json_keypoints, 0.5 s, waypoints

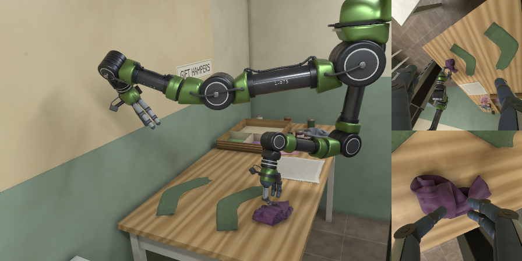R 350 92 862, -4 -25 -97, -16 -95 25, 34, tips 0 -26 145, 12 25 146, -12 25 146. L 717 334 1216, -42 -22 -88, 76 -61 -21, 126, tips 0 75 145, 12 -74 146, -12 -74 146. Base. Camera 38 1170 1500, 49 -82 -29, -87 -48 -8
{"right": {"points": [355.2, 122.5, 978.1, 354.3, 118.0, 855.2, 345.7, 66.8, 868.9], "thumb": [0.0, -25.5, 144.8], "index": [11.5, 25.4, 146.0], "middle": [-11.5, 25.0, 146.2]}, "left": {"points": [767.5, 361.0, 1322.0, 772.8, 289.4, 1201.3, 661.5, 379.0, 1231.7], "thumb": [0.0, 75.4, 145.1], "index": [11.5, -74.4, 146.4], "middle": [-11.5, -73.7, 146.3]}, "base": [0.0, 0.0, 0.000]}

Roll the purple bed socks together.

{"right": {"points": [342.4, 61.3, 1006.1, 347.1, 85.5, 885.5, 336.6, 31.5, 886.8], "thumb": [0.0, -26.5, 145.8], "index": [11.5, 25.4, 147.0], "middle": [-11.5, 25.6, 147.4]}, "left": {"points": [767.6, 360.9, 1322.0, 773.0, 289.3, 1201.3, 661.6, 378.9, 1231.6], "thumb": [0.0, 75.0, 145.1], "index": [11.5, -74.3, 146.5]}, "base": [0.0, -0.1, 0.000]}
